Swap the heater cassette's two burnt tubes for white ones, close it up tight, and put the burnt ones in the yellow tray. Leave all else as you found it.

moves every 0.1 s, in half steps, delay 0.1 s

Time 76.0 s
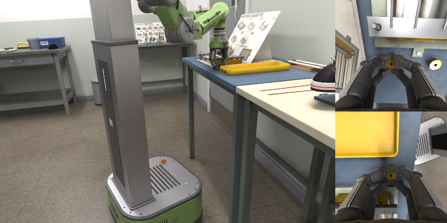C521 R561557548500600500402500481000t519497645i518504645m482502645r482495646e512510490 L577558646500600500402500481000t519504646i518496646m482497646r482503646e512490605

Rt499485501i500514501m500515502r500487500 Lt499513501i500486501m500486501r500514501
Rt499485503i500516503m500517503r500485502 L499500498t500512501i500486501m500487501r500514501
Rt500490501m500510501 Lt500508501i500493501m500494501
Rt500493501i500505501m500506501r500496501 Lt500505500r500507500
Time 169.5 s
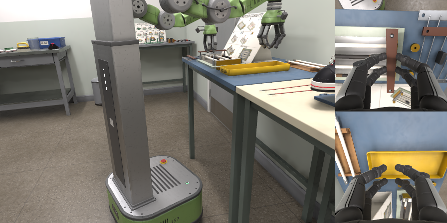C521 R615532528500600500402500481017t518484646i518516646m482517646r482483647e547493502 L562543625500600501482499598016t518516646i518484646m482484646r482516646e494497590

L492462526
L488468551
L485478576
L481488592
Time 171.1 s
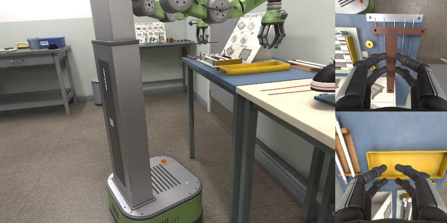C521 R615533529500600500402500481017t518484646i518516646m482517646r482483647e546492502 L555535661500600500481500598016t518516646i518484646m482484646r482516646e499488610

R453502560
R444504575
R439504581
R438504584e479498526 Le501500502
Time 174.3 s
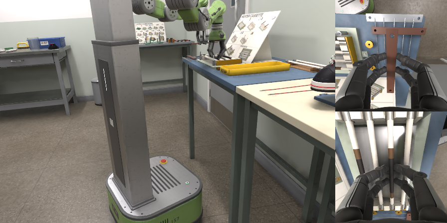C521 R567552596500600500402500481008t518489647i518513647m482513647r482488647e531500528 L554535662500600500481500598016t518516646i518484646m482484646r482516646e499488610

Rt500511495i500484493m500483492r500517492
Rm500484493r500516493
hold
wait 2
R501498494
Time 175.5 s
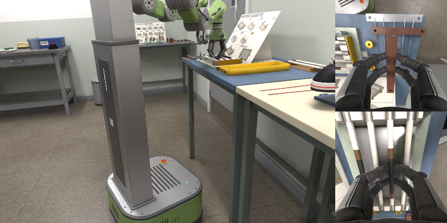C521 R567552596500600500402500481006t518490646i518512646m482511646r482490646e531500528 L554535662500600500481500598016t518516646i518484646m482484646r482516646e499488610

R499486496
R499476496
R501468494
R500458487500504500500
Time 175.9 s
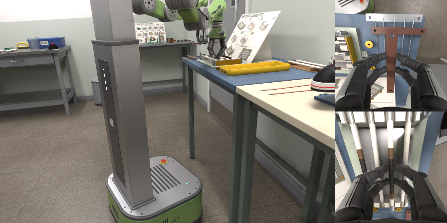C521 R567547596500600500402501481006t518490646i518512646m482511646r482490646e531499528 L554535662500600500481500598016t518516646i518484646m482484646r482516646e499488610

R504448475503512500500
R509452446504530502500
R516466415505548504500
R520482397506562505500
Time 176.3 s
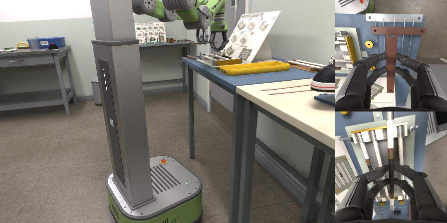C521 R569538585500600504400500502006t518490646i518512646m482511646r482490646e530499520 L554535662500600500482500598016t518516646i518484646m482484646r482516646e499488610

R524492389508570507500
R531498389508572507500
R538500394507572510500
R547500400507572510500 L499498498
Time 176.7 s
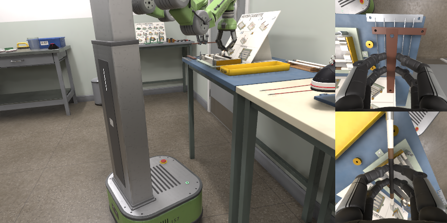C521 R576537563498599511415493551006t518490646i518511646m482511646r482490646e527505505 L554535661500600500481500598016t518516646i518484646m482484646r482516646e499488610

R558502404507572512500
R566502408507570512500
R572504413505570514500
R569512418505564514500
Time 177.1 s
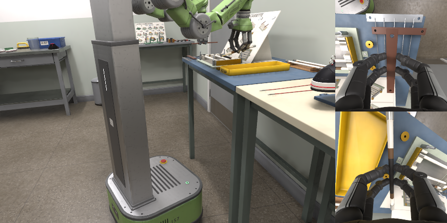C521 R589538543497598519453482586006t518490646i518511646m482511646r482490646e529507498 L554535662500600500481500598016t518516646i518484646m482484646r482516646e499488610

R561522429504554512500
R540530453503538508500
R519534476502520503500
R506522491500508500500
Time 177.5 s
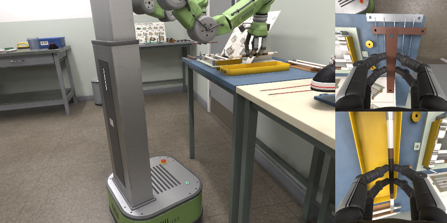C521 R599544533496597523481477595006t518490646i518511646m482511646r482490646e533511496 L555535661500600500481500598016t518516646i518484646m482484646r482516646e499488610

hold
hold
hold
hold
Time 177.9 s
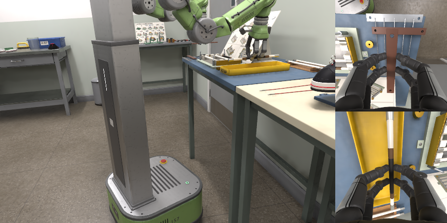C521 R599545533496597522482477596006t518490646i518511646m482511646r482490646e533511496 L554535661500600500481500598016t518516646i518484646m482484646r482516646e499488610

R497500500
hold
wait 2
R496522501
R492544503
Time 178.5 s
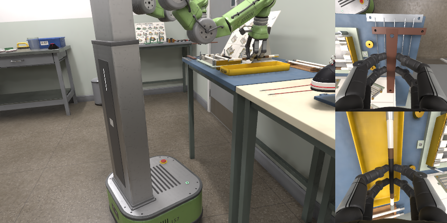C521 R599545533497597522482477596006t518490646i518511646m482511646r482490646e532512496 L555535661500600500481500598016t518516646i518484646m482484646r482516646e499488610

R494544502500502500500
R497534500
R499522498500500500500 Li500523490r500475488
R498512497
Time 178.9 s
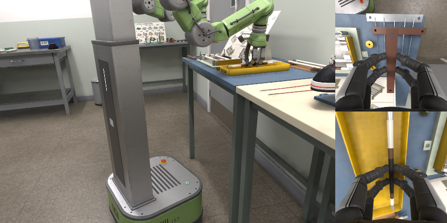C521 R598555534496597522483477596006t518490646i518511646m482511646r482490646e530514495 L555535661500600500481500598016t518516646i518484646m482484646r482516646e499488610

R498504497
R499502498t500507497i500488495m500488495r500511495
Rt500502499i500496498m500496498r500504498
R497498500t500499500i500501500m500501500r500499500
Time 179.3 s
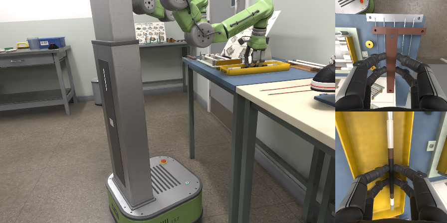C521 R598556533496597522483477596006t518490646i518512646m482512646r482490646e530515495 L554535661500600500481500598016t518516646i518484646m482484646r482516646e499488610

Rt500499500m500501500r500499500
Rt500498500i500502500m500502500r500499500
R499498498t500499500r500499500
hold
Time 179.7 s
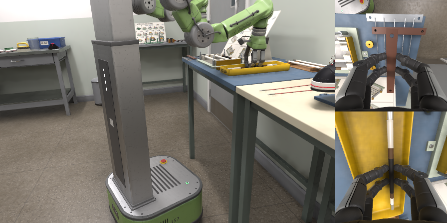C521 R598556533496597522483478596010t518487646i518514646m482514646r482488646e530515495 L555535661500600500481500598016t518516646i518484646m482484646r482516646e499488610

Rr500498500
Rt500499500r500498500
Rt500498500m500501500
hold
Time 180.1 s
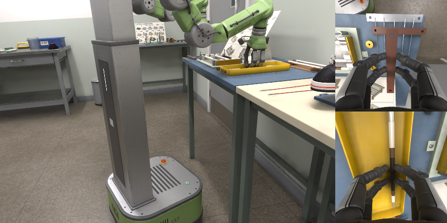C521 R598556533496597522483478596012t518487646i518514646m482514646r482486646e530515495 L555535661500600500481500598016t518516646i518484646m482484646r482516646e499488610

Rr500499500
R499494498i500501500
R499478498
R502460499500498500500t500497500i500503500m500503500r500497500
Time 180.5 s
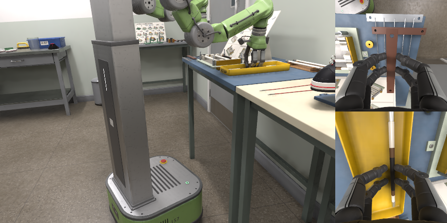C521 R598555533496597522483478596013t518485646i518515646m482515646r482485646e530514495 L555535661500600500481500598016t518516646i518484646m482484646r482516646e499488610

R510448497499492498500
R527446492498480494500
R556454488496458488500
R582470483492440483500
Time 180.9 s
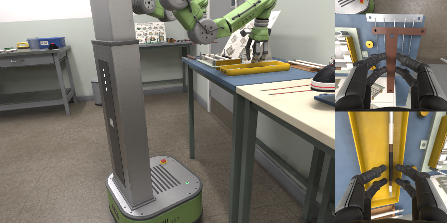C521 R603544532497598521471479593019t518482646i518517646m482518646r482482646e538509497 L554535661500600500481500598016t518516646i518484646m482484646r482516646e499488610

R598484481490426480500
R600492480490418480500
R602496479488416481500
R602498479488416481500
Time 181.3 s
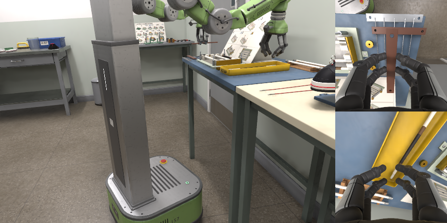C521 R624542528500599513424491564019t518482646i518517646m482518646r482482646e554500500 L555535661500600500481500598016t518516646i518484646m482484646r482516646e499488610

R600498480487416482500
R598498481487418482500
R594498482486424485500
R582500483489438488500
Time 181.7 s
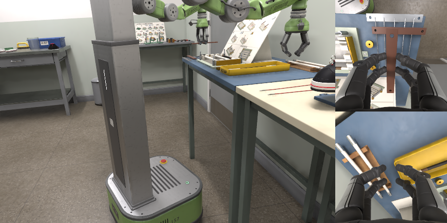C521 R646542524504600505400504508019t518482646i518517646m482518646r482482646e570489503 L555535661500600500482500598016t518516646i518484646m482484646r482516646e499488610

R559506488493460490500
R532508493497480492500
R512504496499492496500
hold
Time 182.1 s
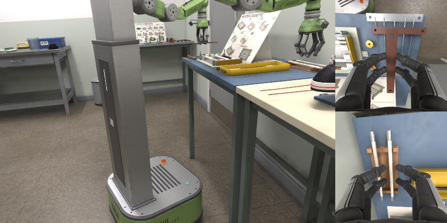C521 R657543522508600502402508482019t518482646i518517646m482518646r482482646e577483503 L555535661500600500482500598016t518516646i518484646m482484646r482516646e499488609

hold
R497500500
R496502505
R492508523
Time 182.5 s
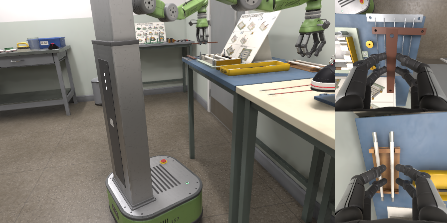C521 R657543522508600502402509481019t518482646i518517646m482518646r482482646e576483503 L555535661500600500481500598016t518516646i518484646m482484646r482516646e499488610

R490520537498500501500
R492536536
R494544525
R496540511
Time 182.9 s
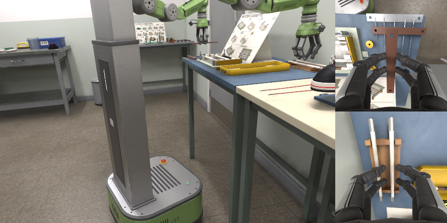C521 R656550529507600501402507481019t518482646i518517646m482518646r482482646e577483507 L555535661500600500481500598016t518516646i518484646m482484646r482516646e499488610

R497528502t500502500i500498500m500497500r500504500
R496516498t500504500i500497500m500496500r500505500
R498506497
R496502498t500504500i500497500m500496500r500505500
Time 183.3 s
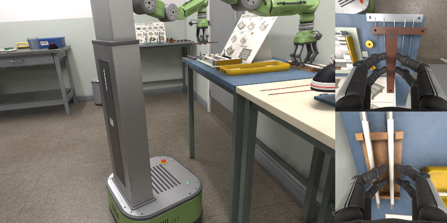C521 R656555529507600501402508481015t518485646i518516646m482515646r482486647e577483507 L555535661500600500482500598016t518516646i518484646m482484646r482516646e499488609

Rt500504500i500496500m500496500r500505500
Rm500496500r500505500
Rt500504501i500496501m500501500r500500499
Rt500501499i500497499m500496498r500504498
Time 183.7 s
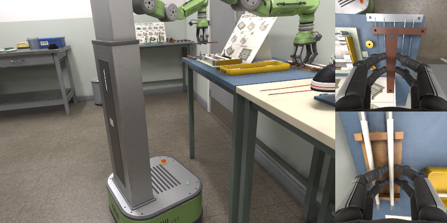C521 R656556530508600501402508481009t518488646i518513646m482513647r482489647e577483507 L555535661500600500481500598016t518516646i518484646m482484646r482516646e499488610

Rt500505497i500491496m500489496r500511495
Rt500509495i500485493m500483493r500517493
Rt500510496i500485493r500517493
hold
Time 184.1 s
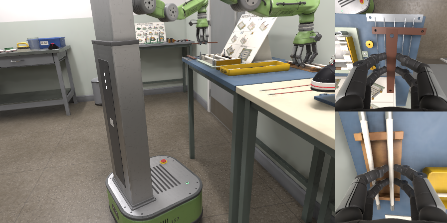C521 R656556530508600501402508481006t518489646i518511646m482511646r482490646e577483507 L555535661500600500481500598016t518516646i518484646m482484646r482516646e499488610

Rt500509496
R496494498
hold
hold
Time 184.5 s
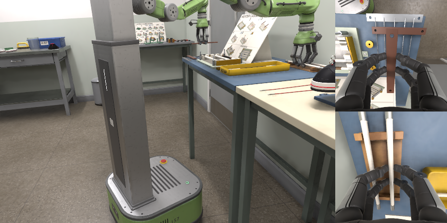C521 R656555529508600501402508481006t518490646i518511646m482511646r482490646e577483507 L555535661500600500481500598016t518516646i518484646m482484646r482516646e499488610

R496484498
R494466499
R489446498
R476434498
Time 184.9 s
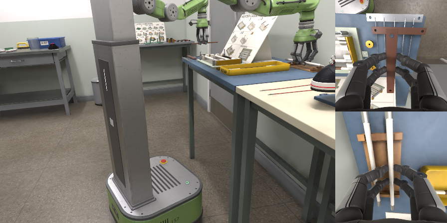C521 R656551529508600501402508481006t518490646i518511646m482511646r482490646e575484507 L555535661500600500481500598016t518516646i518484646m482484646r482516646e499488610

R449434496500500503500
R421444492
R401464492
R392482493498500504500
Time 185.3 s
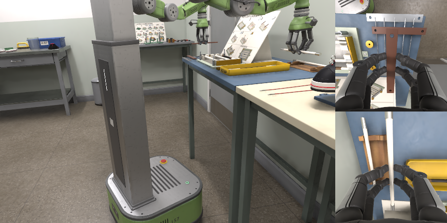C521 R644538528508600502402508482005t518490646i518511646m482511646r482490646e563492505 L555535661500600500482500598016t518516646i518484646m482484646r482516646e499488610

R390496500
R392500509499500506500
R395502524
R402502539499500506500
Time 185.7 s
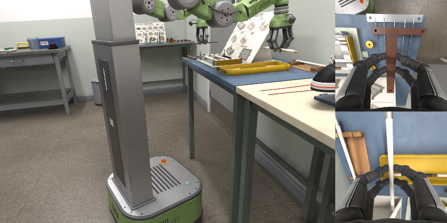C521 R621537529507600501402507482005t518490646i518511646m482511646r482490646e546499502 L554535661500600500481500598016t518516646i518484646m482484646r482516646e499488610

R409502556
R416502568499500506500
R425502579e473492520 Le501502502
R432502586498500504500
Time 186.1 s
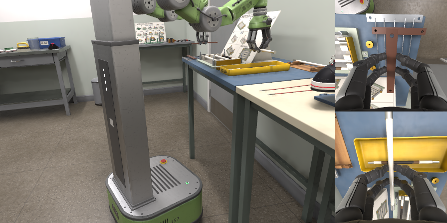C521 R602537542505600501402505482005t518490646i518511646m482511646r482490646e536500504 L554535661500600500481500598016t518516646i518484646m482484646r482516646e499488610

R439500588
R439500588
R442498589502500503500
R442500589
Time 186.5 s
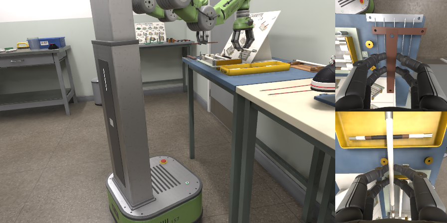C521 R589537561504600499402504482005t518490646i518511646m482511646r482490646e534500512 L555535662500600500482500598016t518516646i518484646m482484646r482516646e499488610

R442500589502500503500
R442500589
R443502588501500502500
R445506586
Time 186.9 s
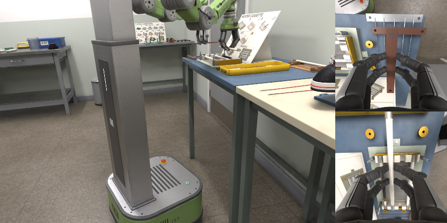C521 R577538581502600499402502482005t518490646i518511646m482511646r482490646e533499522 L554535662500600500482500598016t518516646i518484646m482484646r482516646e499488610

R452512576501500502500
R460516560
R477524532
R492528509
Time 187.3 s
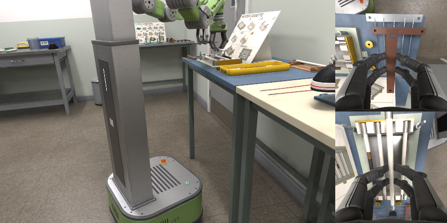C521 R567541597501600499402501482005t518490646i518511646m482511646r482490646e532498531 L554535662500600500481500598016t518516646i518484646m482484646r482516646e499488610

R499518498
hold
hold
R499500496501500502500
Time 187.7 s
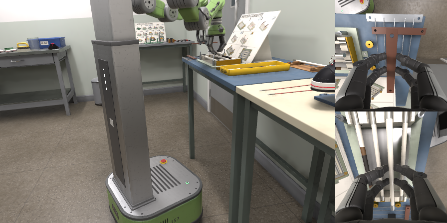C521 R567545597501600500402501482005t518490646i518511646m482511646r482490646e532499530 L554535661500600500482500598016t518516646i518484646m482484646r482516646e499488610

hold
R500498497
R500498497
R501502492497500500500
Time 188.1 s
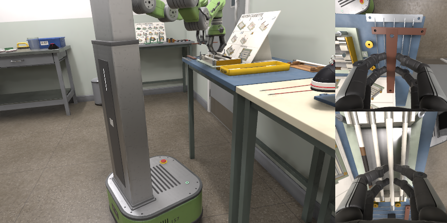C521 R567545597500600500402500482005t518490646i518511646m482511646r482490646e532499530 L554535662500600500481500598016t518516646i518484646m482484646r482516646e499488610

R503508488494500499500
R503514490494500499500
R500518497
R499518498
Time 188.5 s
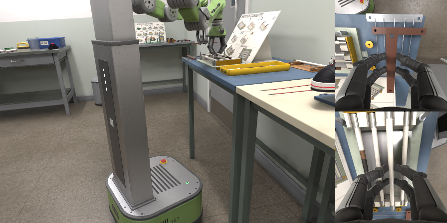C521 R567548596501600496402500482005t518490646i518511646m482511646r482490646e532500530 L554535662500600500481500598016t518516646i518484646m482484646r482516646e499488610

R499514498
R498508501
R498504504 Lm500525488
R496502505
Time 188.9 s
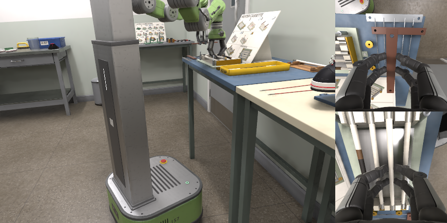C521 R567550597501600496402500482005t518490646i518511646m482511646r482490646e532500531 L554535662500600500481500598016t518516646i518484646m482484646r482516646e499488610

R496500505
R498502504503500500500
R498502501506500501500
R498504501507500500500
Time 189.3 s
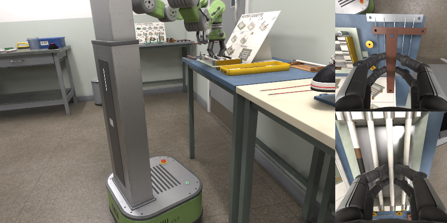C521 R567551597500600498402500482006t518490646i518511646m482511646r482490646e532501530 L555535661500600500482500598016t518516646i518484646m482484646r482516646e499488610

R500504500506500501500t500507497i500489496m500489496r500512495
R499502498t500502499i500496499m500496499r500504499
R499500498t500499500i500501500m500501500r500499500
R499500498t500499500m500501500r500499500
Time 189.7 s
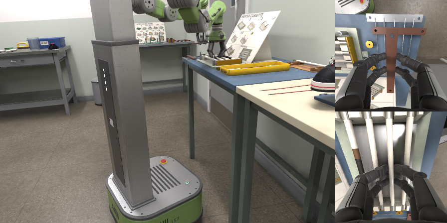C521 R567552597500600500402500482008t518488646i518512646m482512646r482489647e532502529 L554535661500600500481500598016t518516646i518484646m482484646r482516646e499488610

Rt500498500i500502500m500502500r500498500
Rt500498500i500502500m500502500r500498500
Rt500498500i500502500r500497500
Ri500502500m500502500
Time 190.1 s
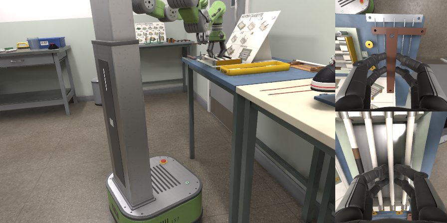C521 R567552597500600500402500482012t518486646i518514646m482514646r482488647e532502529 L554535662500600500481500598016t518516646i518484646m482484646r482516646e499488610

R499496496
R499482496i500502500m500502500
R503468498
R516460501t500499500r500498500
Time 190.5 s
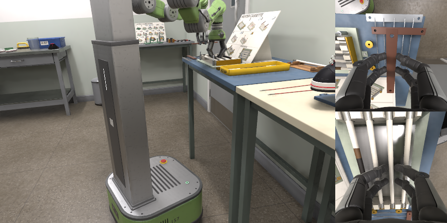C521 R567549597500600500402500482014t518486646i518516646m482516646r482486647e532501529 L554535662500600500481500598016t518516646i518484646m482484646r482516646e499488610

R532464503500498500500r500498500
R552474506t500498500
R567484509500498500500
R560492507
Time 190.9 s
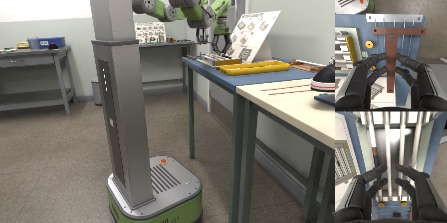C521 R578544599500600500402500481016t518484646i518516646m482516646r482484647e538496534 L554535662500600500481500598016t518516646i518484646m482484646r482516646e499488610

R545496504
R522498499
Re504488505
R498498497
